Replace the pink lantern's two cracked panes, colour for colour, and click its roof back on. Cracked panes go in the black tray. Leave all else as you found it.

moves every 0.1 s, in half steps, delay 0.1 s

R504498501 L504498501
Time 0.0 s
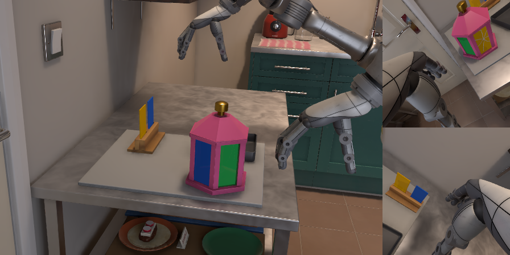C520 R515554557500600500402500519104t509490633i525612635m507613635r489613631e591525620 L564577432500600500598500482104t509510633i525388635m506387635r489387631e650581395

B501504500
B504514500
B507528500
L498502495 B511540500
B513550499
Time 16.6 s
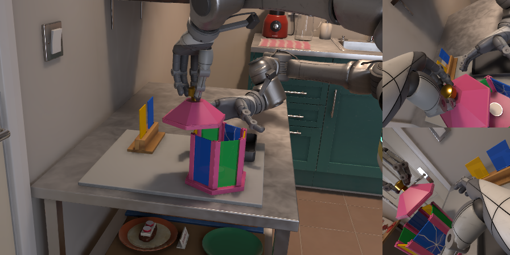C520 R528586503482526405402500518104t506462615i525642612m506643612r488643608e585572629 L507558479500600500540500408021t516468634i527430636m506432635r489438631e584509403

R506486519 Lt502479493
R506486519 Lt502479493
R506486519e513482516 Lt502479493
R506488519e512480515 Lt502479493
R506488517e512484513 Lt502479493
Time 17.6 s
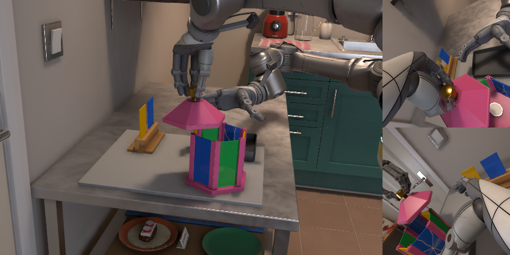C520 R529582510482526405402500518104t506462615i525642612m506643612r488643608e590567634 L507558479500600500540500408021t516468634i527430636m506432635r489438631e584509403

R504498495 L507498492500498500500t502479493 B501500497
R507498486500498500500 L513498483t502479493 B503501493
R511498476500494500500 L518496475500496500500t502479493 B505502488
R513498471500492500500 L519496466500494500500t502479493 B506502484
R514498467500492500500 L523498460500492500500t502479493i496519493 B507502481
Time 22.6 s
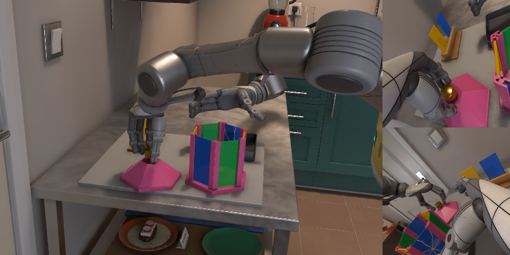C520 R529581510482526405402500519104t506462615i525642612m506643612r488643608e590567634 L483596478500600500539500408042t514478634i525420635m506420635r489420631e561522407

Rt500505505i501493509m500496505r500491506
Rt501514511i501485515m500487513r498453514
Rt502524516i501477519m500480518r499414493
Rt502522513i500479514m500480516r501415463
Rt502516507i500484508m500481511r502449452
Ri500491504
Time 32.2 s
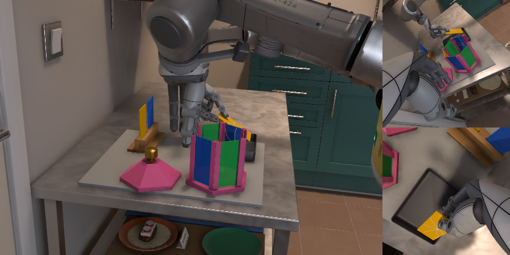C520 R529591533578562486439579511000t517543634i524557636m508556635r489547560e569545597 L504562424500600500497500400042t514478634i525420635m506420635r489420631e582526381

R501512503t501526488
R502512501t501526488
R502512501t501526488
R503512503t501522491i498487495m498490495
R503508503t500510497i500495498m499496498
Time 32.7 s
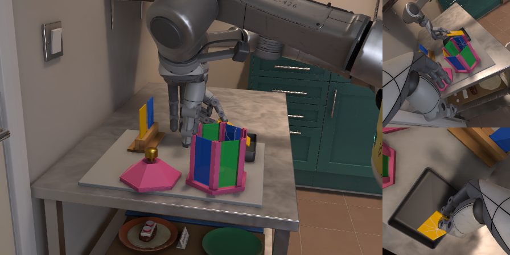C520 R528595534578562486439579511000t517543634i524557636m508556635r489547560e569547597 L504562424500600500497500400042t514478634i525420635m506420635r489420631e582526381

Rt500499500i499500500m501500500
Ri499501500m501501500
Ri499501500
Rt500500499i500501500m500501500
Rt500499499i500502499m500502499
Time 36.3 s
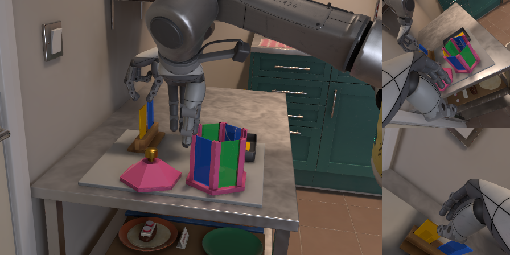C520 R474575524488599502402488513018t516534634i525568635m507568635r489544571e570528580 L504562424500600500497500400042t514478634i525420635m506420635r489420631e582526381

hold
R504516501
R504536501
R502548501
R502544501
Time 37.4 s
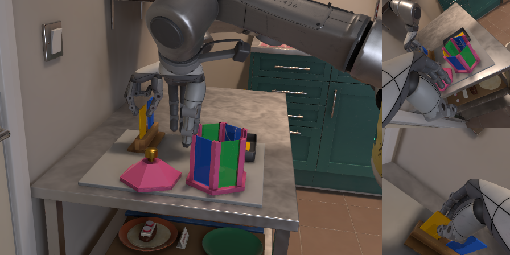C520 R474585524488599501402488513017t516534634i525567635m507567635r489544571e569532581 L504562424500600500497500400042t514478634i525420635m506420635r489420631e582526381

Rt501504500i500495500m500495500
Rt501504500i500495500m500495500
Rt501504500i500495500m500495500
Rt501504500i500495500m500495500
Rt501504500i500495500m500495500
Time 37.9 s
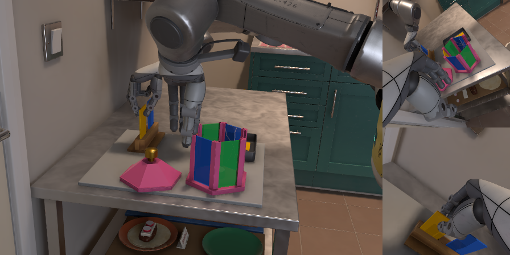C520 R474585524488599501402488513002t517541634i526559636m507558636r489544571e569532581 L504562424500600500497500400042t514478634i525420635m506420635r489420631e582526381

Rt500503499i500497499m500498499
Rt502522491i497490495m499490494r500500498
Rt505538480i495482491m498483489r500500497
Rt506544473i494478488m498479486r500500497
Rt506542474m498480487r500500497
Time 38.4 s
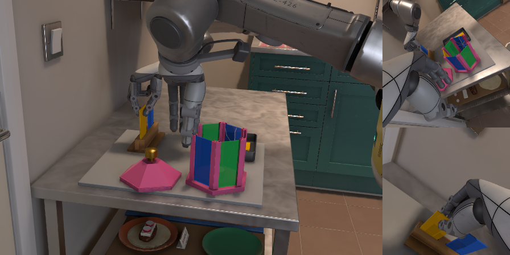C520 R474585524488599501402488513000t517544633i526557635m508556635r489544568e569532581 L504562424500600500497500400042t514478634i525420635m506420635r489420631e582526381

Rt506542474i494477488m497479486r500500497
Rt506542474r500500497
Rt506541474r500501497
Rt506541475r500501497
Rt506541475r500501497
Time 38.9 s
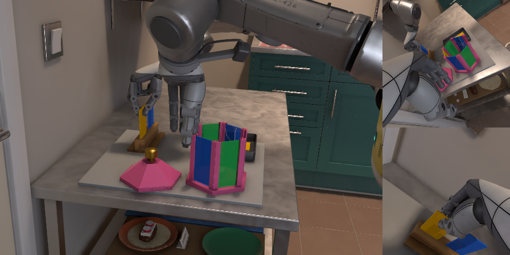C520 R474585524488599501402488513000t518544633i525557635m507556635r489544564e569532581 L504562424500600500497500400042t514478634i525420635m506420635r489420631e582526381

Rt505541475r500501497
R503496503t505541475
R505496504t505541475r500501499
R505496504500502500500t505541475r500501499
Rt505541475m498479487
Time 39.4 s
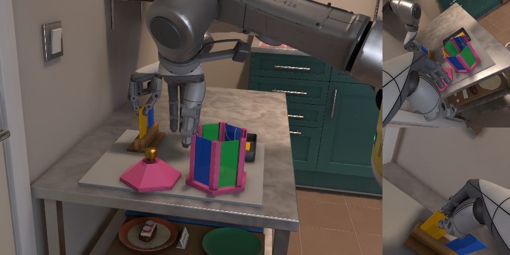C520 R475585524488599501402488514000t518544633i525557635m507556635r489546561e569532581 L504562424500600500497500400042t514478634i525420635m506420635r489420631e582526381

Rt505541475
Rt505541475
R502490501t505541475
R504470501t505541475
R506450500t505541475
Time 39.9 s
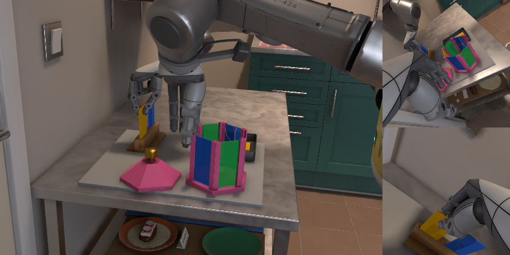C520 R474583524488599502402488514000t518544633i525557635m506556635r489546560e569531581 L504562424500600500497500400042t514478634i525420635m506420635r489420631e582526381

R510438497t505541475i495476488
R522438487t505541475
R546442468t504541475
R568448453t504541475
R581448442t504541475
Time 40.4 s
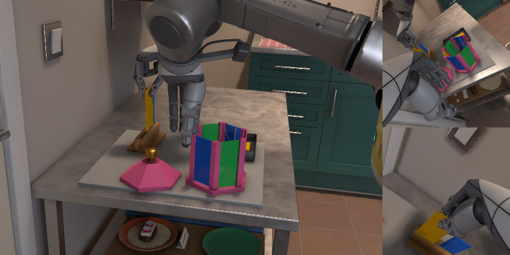C520 R483569518488599502402488514000t518544633i525557635m506556635r489546560e573522579 L504562424500600500497500400042t514478634i525420635m506420635r489420631e582526381

R583448441500500500500t504541475
R584448439t504541475
R584450439500500500500t504541475
R584452439t504541475e528452465
R587456438t504541475e527456461
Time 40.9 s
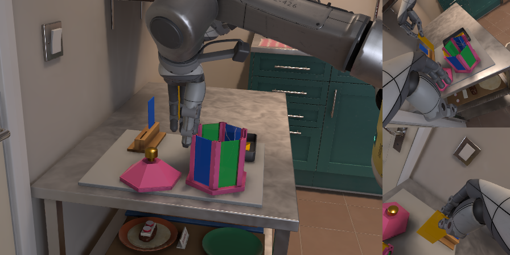C520 R503556502487599501402487514000t518544633i525557635m506556635r489546560e580509574 L504562424500600500497500400042t514478634i525420635m506420635r489420631e582526381

R589464437500500500500t504541475
R590476435t504541475
R592484434t504541475
R590492435t504541475
R584496439t504541475
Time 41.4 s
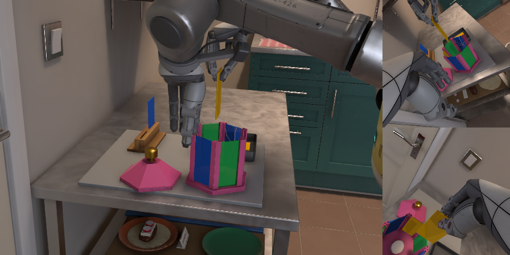C520 R526551485487599502402486514000t518544633i525557635m506556635r489546560e587500564 L504562424500600500497500400042t514478634i525420635m506420635r489420631e582526381

R571500451500500500500t503541475
R548506469t503541475
R527508484t503541475
Rt503541475
R504500499t503541475
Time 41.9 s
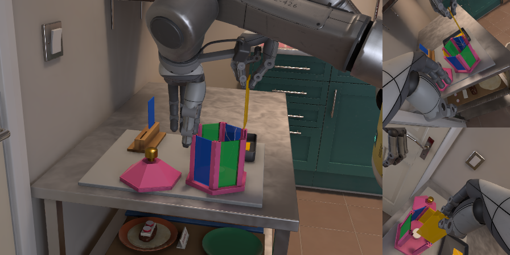C520 R536552477486599502402486514000t518544633i525557635m506556635r489546560e589497558 L504562424500600500497500400042t514478634i525420635m506420635r489420631e582526382

Rt503541475i494476487
Rt503541475
R504500501500498500500t503541475
R504504501499496502500t503541476
R504508501499496502500t503541476i493477488
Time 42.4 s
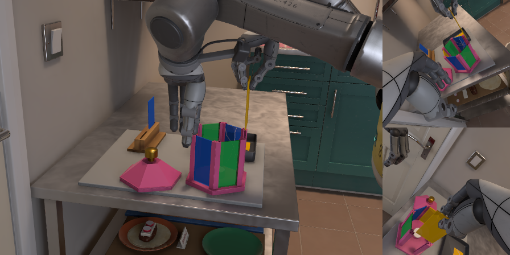C520 R536553477486599501402486513000t518544633i526557635m506556635r489546560e589497558 L504562424500600500497500400042t514478634i525420635m506420635r489420631e582526381

R504510499499496502500t503541476
R504510499499496502500t503541475
R504510499499496504500t503541475
R503508499497496503500t503541475
Rt503541475
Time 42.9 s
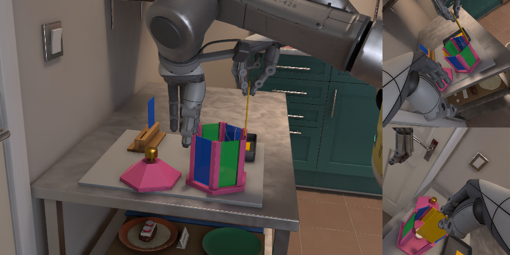C520 R537556476484599500402484510000t518544633i527557635m506556635r489546560e588498559 L504562424500600500497500400042t514478634i525420635m506420635r489420631e582526381

Rt503541475
Rt503541476i493477488
Rt503541476
R503498503502502501500t503541475
R503498503503508499500t503541475i494476487
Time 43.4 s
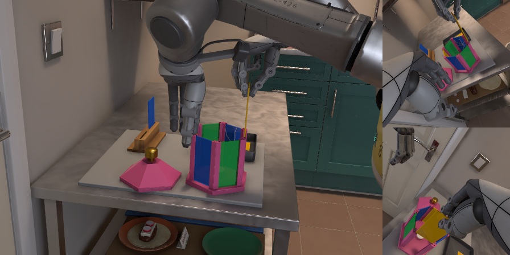C520 R536556476484599499402484509000t518544633i526557635m506556635r489546560e588498559 L504562424500600500497500400042t514478634i525420635m506420635r489420631e582526381

R503498503503510499500t503541475
Rt503541475
Rt502541476m498480488
Rt502541476
Rt502541476
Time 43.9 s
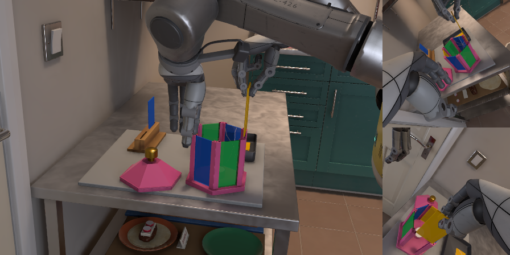C520 R536556477485599502402485514000t518544633i525557635m507556635r489546560e589498557 L504562424500600500497500400042t514478634i525420635m506420635r489420631e582526381

Rt502541476
R503498499499496502500t502541476
R503498499499492502500t502541476
Rt502541476
Rt502541476
Rt502541476
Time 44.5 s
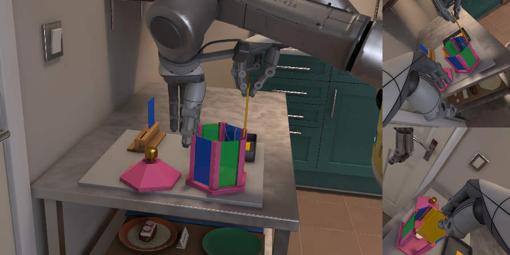C520 R536556476484599501402484510000t518544633i525557635m507556635r489546560e588498558 L504562424500600500497500400042t514478634i525420635m506420635r489420631e582526381

Rt502541476
Rt502541476
R503500503t502541476
R503504503t502541476
R503508503t502541476
R504510501t502541476
R504510501t502541476
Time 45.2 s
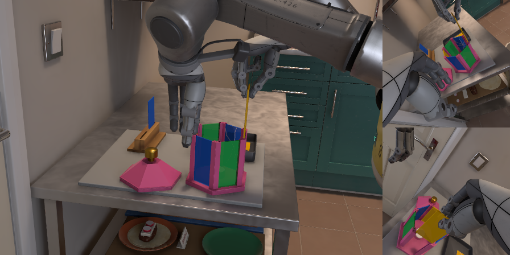C520 R536557477484599501402484510000t518544633i525557635m507556635r489546560e588499559 L504562424500600500497500400042t514478634i525420635m506420635r489420631e582526381

R502508501t501541476
Rt501540476
Rt501540476
Rt501541476
Rt501541476
R504502501t501540476
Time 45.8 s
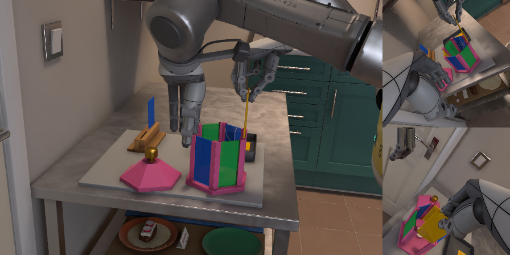C520 R536559476484599501402484510000t518544633i525557635m507556635r489546560e588499558 L504562424500600500497500400042t514478634i525420635m506420635r489420631e582526381

R504510501t501540476
R504518501t501540476
R503522503t501540476
R503522503t501540476
R502522501t501540476
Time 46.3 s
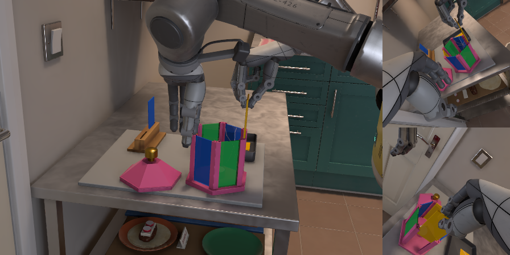C520 R536564477484599501402484510000t518544633i525557635m507556635r489546560e586500558 L504562424500600500497500400042t514478634i525420635m506420635r489420631e582526381

R502522501t501540476
R504522501t501540476
R504520501t501540476
R504520501t501540476
R502522501t501540476
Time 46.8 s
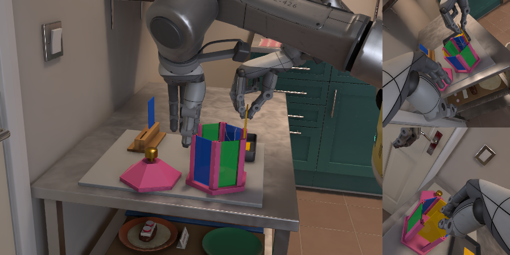C520 R537570476484599501402484510000t518544633i525557635m507556635r489546560e585502557 L504562424500600500497500400042t514478634i525420635m506420635r489420631e582526381

R501522503t500540476
R504522501t500540476
R504522501500502500500t500540476
R504522501t500540476
R502520501t500540476
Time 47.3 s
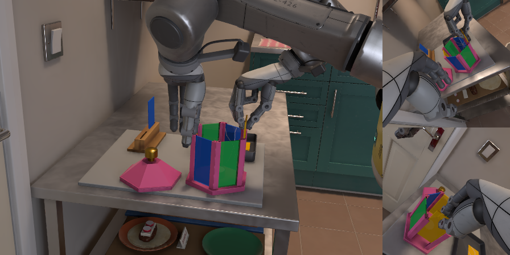C520 R536576477484599501402484511000t518544633i525557635m507556635r489546560e583505556 L504562424500600500497500400042t514478634i525420635m506420635r489420631e582526381

R502520501t500540476
R503522503t500540476
R503522503t500540476
R504518501t500540476
R502516501t500540476
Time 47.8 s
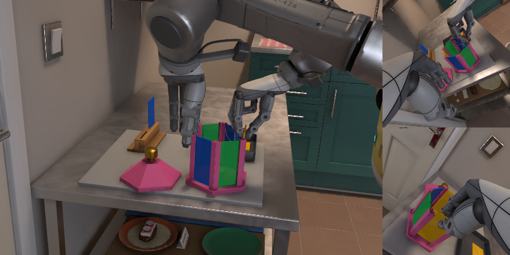C520 R536582477484599501402484511000t518544633i525557635m507556635r489546560e581507555 L504562424500600500497500400042t514478634i525420635m506420635r489420631e582526381

R502512501t500540476
R504510501t499526488i497485493m498488493
R504504501t500505499i500497499m500498499
Rt500499500i500501500m501500500
Rm502501500
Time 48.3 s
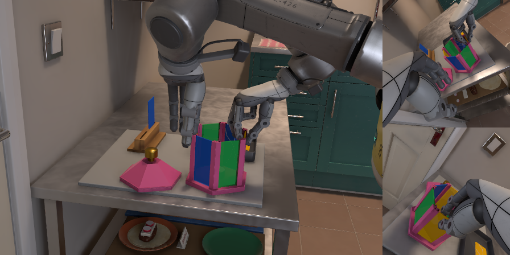C520 R536584477484599501402484511000t517542634i525558636m507557635r489546560e581508555 L504562424500600500497500400042t514478634i525420635m506420635r489420631e582526381

Rt500500499i499501499
Rt500500499m500501499
Rt500497499i500504499m501504499
Rt499492500i500509500m501510499r500498504
Rt498491501m500510501r500499506
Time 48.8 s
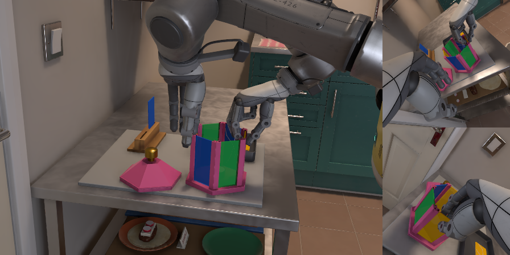C520 R536584476484599501402484511008t517538633i525563635m508562634r489546561e581508555 L504562424500600500497500400042t514478634i525420635m506420635r489420631e582526381

Rt499495501i501505501m499506501r500500507
Rr500499506
Rr500499505
Rr500498504
hold
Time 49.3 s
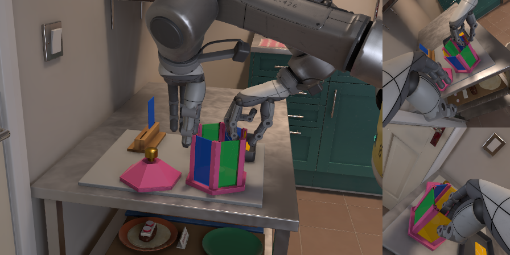C520 R536584476484599501402484511018t516533634i526568636m507568635r489543571e581508555 L504562424500600500497500400042t514478634i525420635m506420635r489420631e582526381

hold
R502474501
R503450503500498500500
R499434515501492498500
R495436524501482498500
R493456525501472496500
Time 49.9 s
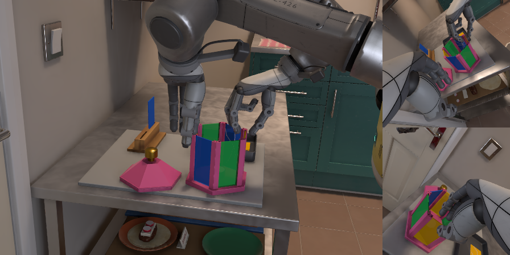C520 R536576477485599501402485509018t516533634i526568636m507568635r489543571e583505558 L504562424500600500497500400042t514478634i525420635m506420635r489420631e582526381

R496480522501464496500e493508559
R496496518501462496500
R496500518501460496500
R498504518501460496500
R497504520501462496500
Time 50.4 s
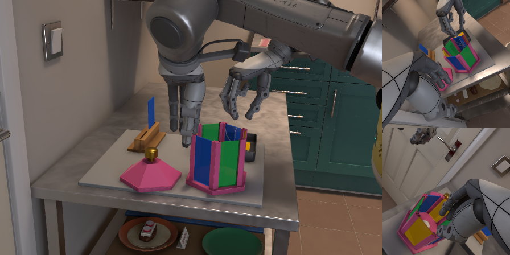C520 R534571483488599498404488475018t516533634i526568636m507568635r489543571e581509576 L504562424500600500497500400042t514478634i525420635m506420635r489420631e582526381

R495504519499462496500
R496504518499460496500
R496506518501460496500
R496504518501462496500
R496504518501462496500
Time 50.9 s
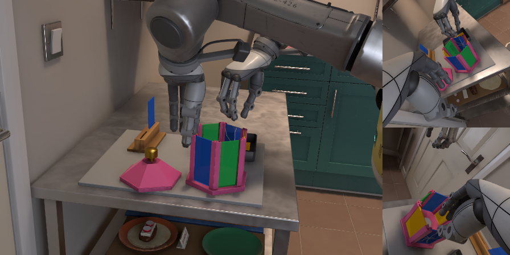C520 R533573487493600497418492443018t516533634i526568636m507568635r489543571e577520589 L504562424500600500497500400042t514478634i525420635m506420635r489420631e582526381

R496504516501464496500
R499504515501472496500
R501500509499480497500
R502498505
R501500503500496500500
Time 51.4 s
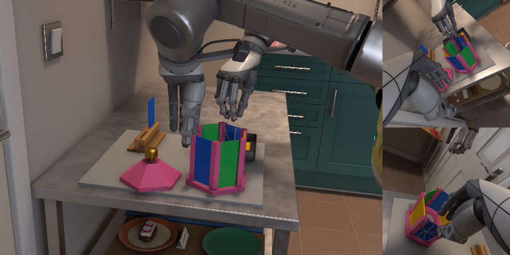C520 R532574490496600496434494425018t516533634i526568636m507568635r489543571e574529595 L504562424500600500497500400042t514478634i525420635m506420635r489420631e582526381

R502498501
hold
R504502501
R504520501
R504540499
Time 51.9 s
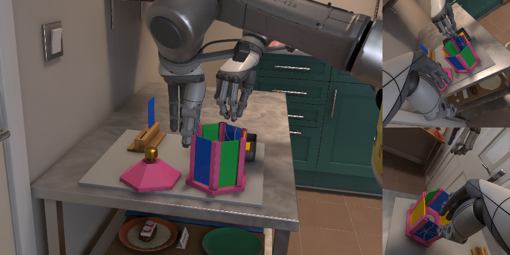C520 R532574490496600496435495424018t516533634i526568636m507568635r489543571e574530595 L504562424500600500497500400042t514478634i525420635m506420635r489420631e582526381

R503548499
R502544501
R504526501
hold
hold
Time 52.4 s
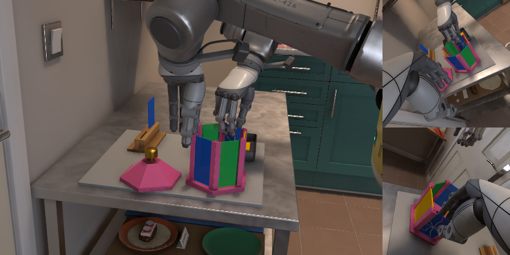C520 R532584490496600496435495424018t516533634i526568636m507568635r489543571e572534595 L504562424500600500497500400042t514478634i525420635m506420635r489420631e582526381

Rt500501500i500498500m500498500
Rt501504500i500494500m500495500
hold
Ri500494500m500495500
Rt500503501i500494500m500495500
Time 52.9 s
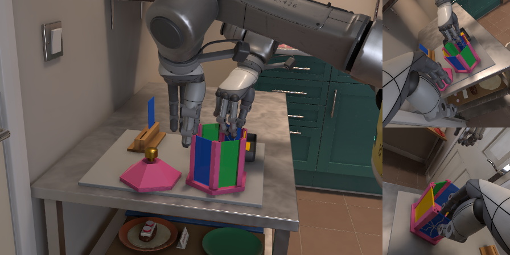C520 R532584490496600496435495424010t516537634i526562636m507563635r489543571e572534595 L504562424500600500497500400042t514478634i525420635m506420635r489420631e582526381

Rt500503501i500494500m500495500
Rt501504501i500494500m500495500
Rt501506500i499498500m500495500
Rt501507500i499499499m500500499
Rt501508497i498493497m500496497r500500499
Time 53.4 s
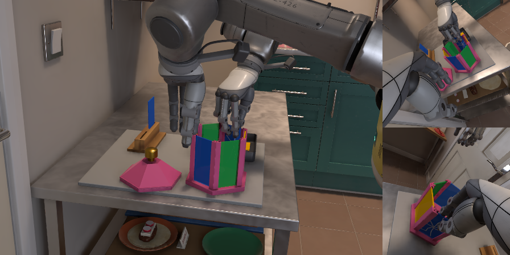C520 R532584490496600496435495424000t517541635i526557637m507558636r489543571e572534595 L504562424500600500497500400042t514478634i525420635m506420635r489420631e582526381

Rt502519492i498489496m499491495r500500497
Rt503528486i496484493m499486493
Rt503529486r500500497
Rt503529487i496486494m499489494r500500497
R503494503t503529487r500500497
